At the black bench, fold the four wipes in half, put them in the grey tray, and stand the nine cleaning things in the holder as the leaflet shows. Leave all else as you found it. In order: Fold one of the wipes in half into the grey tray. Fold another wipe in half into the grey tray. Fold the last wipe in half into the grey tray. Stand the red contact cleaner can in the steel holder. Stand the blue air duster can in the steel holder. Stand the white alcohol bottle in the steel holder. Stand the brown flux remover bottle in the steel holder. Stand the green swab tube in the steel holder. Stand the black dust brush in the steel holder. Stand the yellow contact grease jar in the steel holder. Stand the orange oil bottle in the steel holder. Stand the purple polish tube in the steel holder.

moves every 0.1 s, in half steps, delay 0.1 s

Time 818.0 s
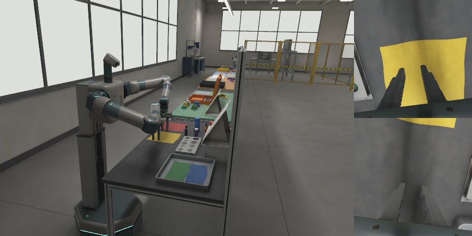C518 R465693717504600498595495470035e460633632 L480693769504600498404504529035e474595847

R516524644503502503500 L518524640504502506500e396534602
R516530635503502503500 L518530634e397546591
R515534626 L515532626503502503500e403542577
R515538608504500502500 L514536610e421532558
R512540589 L511540591
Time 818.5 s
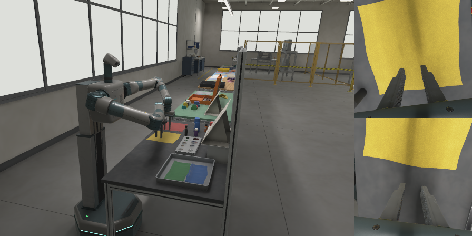C518 R468699745500600499595499469035e464637658 L484699796500600499405500530035e453602868

R510546566 L509546568
R508552550 L505550551
R505550533 L504548535
R504542526 L502540525
R500526513 L501526516
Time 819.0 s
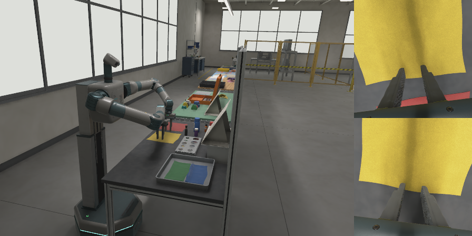C518 R470708757500600500595500469035e463641672 L486708808500600500405500531035e444606874

R499512506
hold
hold
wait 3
R498498495 L498498495
hold
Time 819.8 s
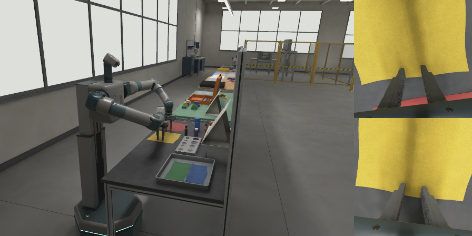C518 R471711758501600500595500469035e462643673 L486711810500600500405500530035e444607874

L499496493
hold
hold
L496498498
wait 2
R496504498 L498502499
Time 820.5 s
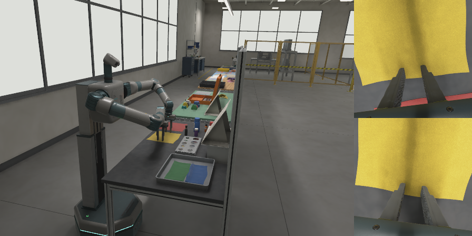C518 R471711758501600500595500469035e462643673 L486711809500600500405500531035e444607874

R495508498 L500508500
R494512499499500502500 L502510501
R495510498 L500510500
hold
R496504498 L499502497
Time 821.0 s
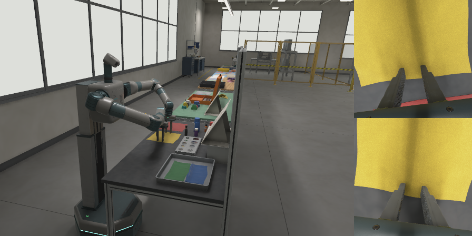C518 R470712758500600500595500469035e462644673 L486712810500600500405500530035e445607874

hold
hold
R496504498500500500493 L498502499500500500493
hold
hold
hold
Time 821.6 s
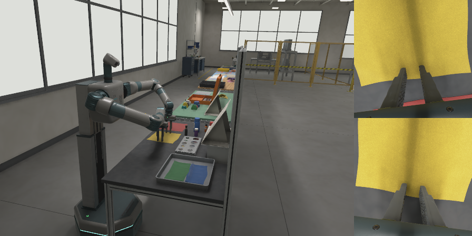C518 R470712758500600500595500469029e462644673 L486712810500600500405500530029e445607873

R496504498500500500496 L498502499500500500496
hold
hold
hold
R496504498500500500493 L498502499500500500493
hold
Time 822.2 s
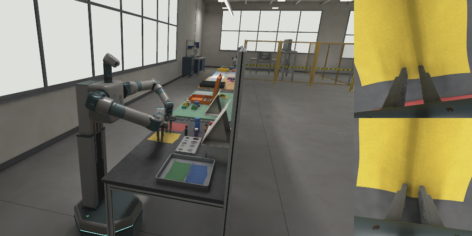C518 R470712758500600500595500469019e462644673 L487712810500600500405500530019e445607873

hold
hold
R498504499500500500496 L496502498500500500496
hold
R499504497 L496502498
hold
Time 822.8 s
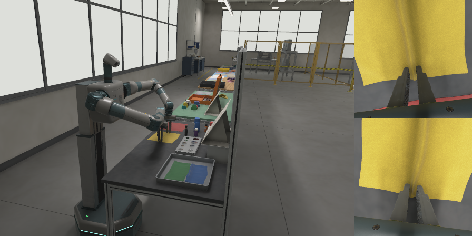C518 R470712758500600500595500469016e462644673 L487712810500600500405500530015e445607873

R499504497500500500494 L496502498500500500494
hold
hold
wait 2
R498498499 L498498499500500500500
R498498499500500500505 L498498499500500500505
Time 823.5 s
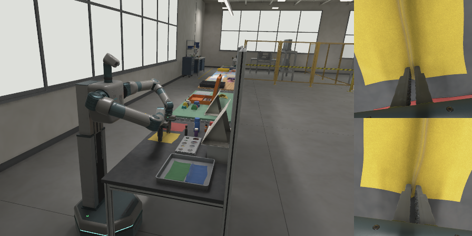C518 R470712758500600500595500469010e462644673 L487712809501600500405501530009e445607874

hold
R498498499500500500497
L498498499500500500497
hold
R496500498 L498500499500500500503
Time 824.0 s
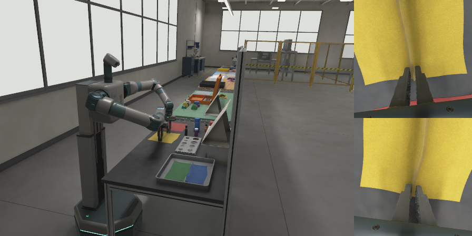C518 R470712758499600499595500469011e462644674 L487712810500600500405500530011e445607874

R496502498500500500497 L498502499500500500497
hold
R498502499500500500503
L499502497500500500504
R499502497500500500495 L498502499500500500495
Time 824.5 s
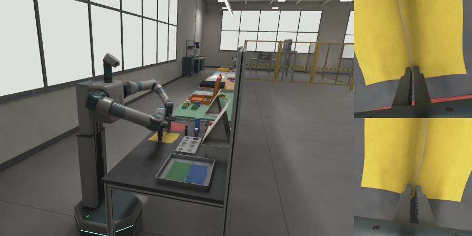C518 R470712758499600499595500469009e462644674 L487712810500600500405500530006e445607874

R499502497500500500495
L496502498
hold
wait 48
R499494497501500498500 L496492498500502500500
R499484497501502498500 L496484498
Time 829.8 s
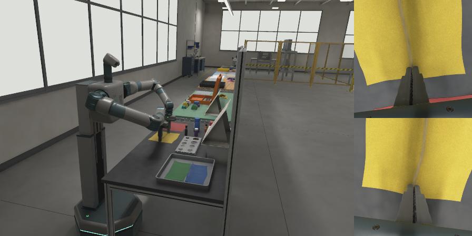C518 R470712758499600500595501469003e462644674 L487712810500600500405500530002e445607874

R499470497 L498468499
R498456499 L498454499
R496440498 L498440499
R496430498 L498430499
R496422498 L499422497
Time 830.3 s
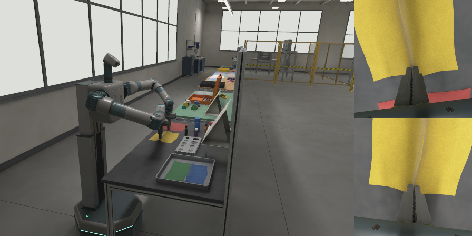C518 R470705758500600500595500469003e463641673 L487705810500600500405501531002e443606875

R499420497 L499420497
R500420496 L499420497
R501420494501500498500 L498420495
R502420492499500497500e516432494 L502420492501502498500
R501420487e517420492 L502420490499500497500
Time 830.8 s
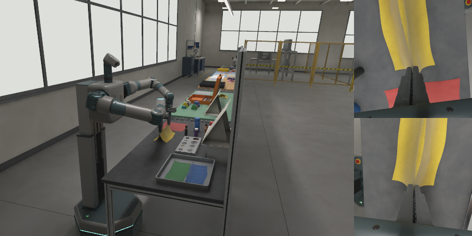C518 R470690757501600500595500469003e465632673 L487690809501600500405501531002e439604877

R502420486498500495500 L502420486500500496500
R503422484498500495500e512420492 L503420484498500495500
R501428483498500495500e510418492 L503428484e503478497
R503436484e508424488 L502438486500500496500
R502450486499500497500e504448491 L501450487500500496500
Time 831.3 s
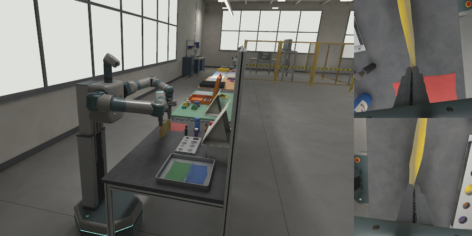C518 R471675755504600499595496469003e468617671 L488675807503600499405504531002e438601877

R501462489499500497500 L501462489
R499476493 L499476493
hold
hold
hold
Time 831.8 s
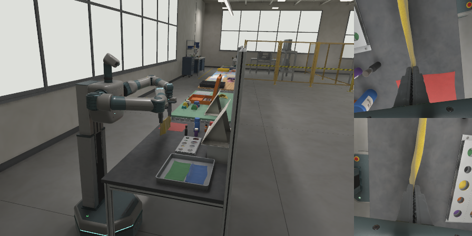C518 R472669753505600499595495469003e469609669 L489670805505600499405505531002e439598877

hold
hold
hold
hold
hold
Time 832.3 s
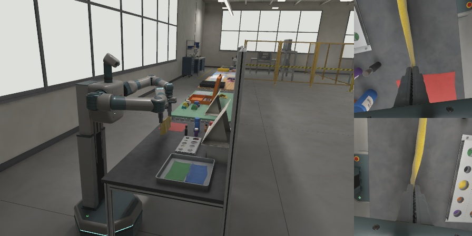C518 R472669753505600499595495469003e469609669 L489669805505600499405505531002e439598877

hold
hold
hold
hold
hold
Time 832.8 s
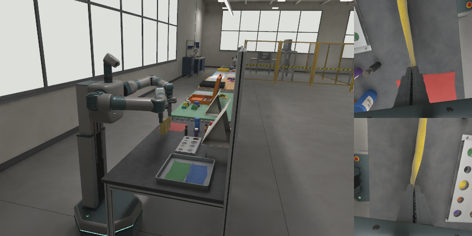C518 R472669753505600499595495469003e469609670 L489669805505600499405505531002e439598877

hold
hold
hold
R496498489 L498496490
R496498480 L498496481498498499500
R498498466498498499500 L495496467
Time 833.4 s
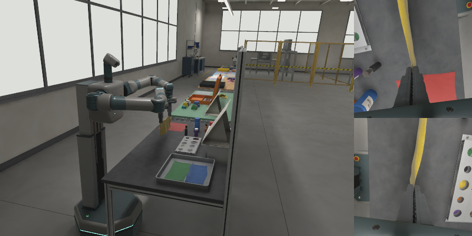C518 R472669753505600499595495469003e469609669 L489669805505600499405505531002e439598877

R497498454 L497496454
R496496441 L495496443501498498500
R497496428 L495496429
R497496415499500497500 L494496416500498496500
R498496403499498497500 L496496403
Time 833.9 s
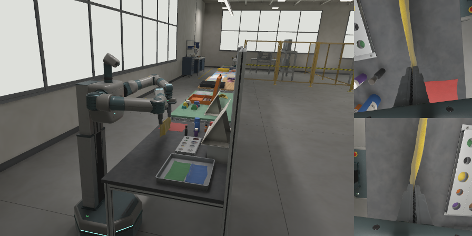C518 R472669743506600498595494470003e469609661 L488669795506600499405506530002e446595873

R500496390498498495500 L497494391498500495500e584466431
R502496380 L499494381498498495500e593462417
R503496372498498495500 L501494373496498494500e595466407
R505496368498498495500 L502496371496498494500e595470394
R507496369496498494500 L503496369496498494500e591476392
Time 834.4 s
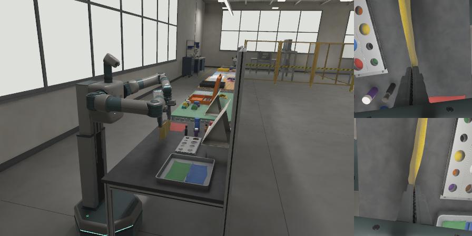C518 R472669721509600498595490471003e466609640 L489668773509600498405509529002e463589858

R507496369496498494500 L504496370496498494500e585476385
R509496370496498494500 L508496372497500492500
R511498371496500494500 L510496373497500492500
R513498370496500494500 L511498371497500492500
R515498371496500494500 L512496372497498492500e560488373
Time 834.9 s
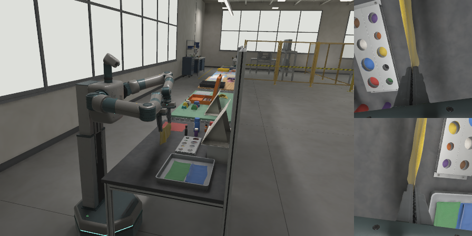C518 R475668696514599496595486472003e457608616 L490668748513599497405514528002e480584836

R515498371497498492500 L515498371496498489500e553488370
R516498369495498491500 L516498369496498489500
R518498365496498489500 L516498364496498489500
R519498361496500489500 L517498361496498489500
R522498356497500488500 L518498359495500487500e526500360
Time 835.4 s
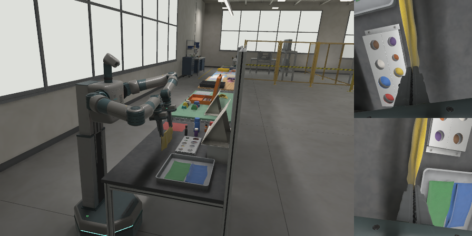C518 R478668670519598495594480473003e443608595 L494668722519598495406520526002e490582810

R521498353495498487500 L520498355495500487500e519500357
R523498352495498487500 L522498356496500485500
R526498356495498487500 L524498355496498485500
R531498360495500487500 L529498359494498484500
R535498364496500485500e403502443 L534498364494500484500
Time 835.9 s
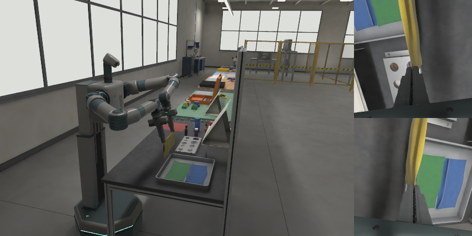C518 R483669641527596493593472475003e422609576 L498668694527596494407528525002e494581782

R539498371494500484500e412500451 L540498373494500484500
R544498379494500484500 L543498381494500484500e485512392
R548498390494500484500 L551498393494500484500
R556496400494500484500 L557496403494500484500
R562500416496500485500 L564498417494500484500
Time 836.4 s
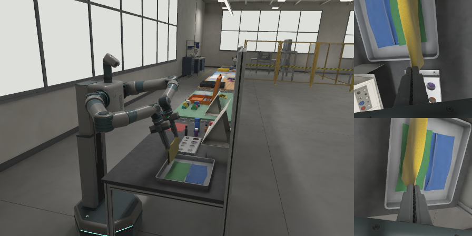C518 R492669616536593490589462476003e405608567 L506668669536593491410537524002e492584759

R570500429496500485500 L572498429494500484500
R577502438496500485500 L579502442494500484500
R585504444494500484500 L589504448495500482500
R593508450494500484500 L597510452497500483500
R599514451494500484500 L605514453497500483500
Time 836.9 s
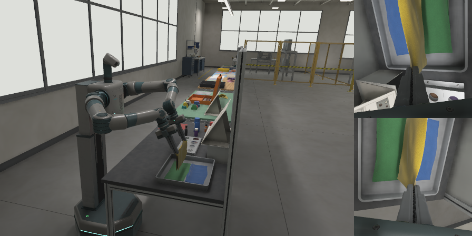C518 R507670602545589488586454477003e403610566 L521669655545589488414546522002e489588747

R607520452496500485500 L613518455496500485500
R612522452496500485500 L617522455494502484500
R614524457496500485500 L618522459494502484500
R610522462496500485500 L612524466496500485500
R600520469495500487500e558520537 L603520472496500485500
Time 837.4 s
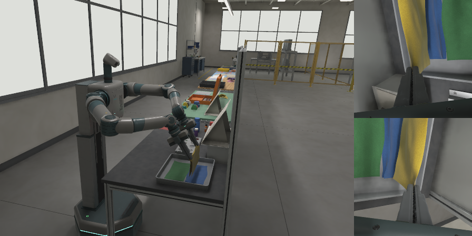C518 R528674592552584486581446478003e412615571 L542674645552584486419554521002e486597736

R589518474497500488500e556516536 L593518479498500486500
R575516479496500489500 L580514484497500488500
R565514483498500490500 L569512488498500490500
R551510488497500492500 L554510492497500492500
R538506493 L541506497
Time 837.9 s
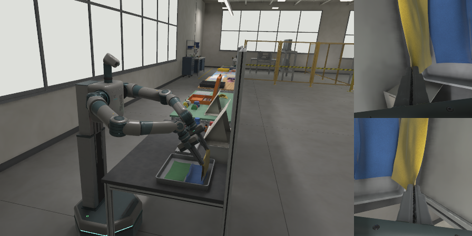C518 R545678587558580484577440480003e422618577 L559678639558580485422560520002e481606725

R523500497 L526504501
L512498503500500496500
hold
hold
hold
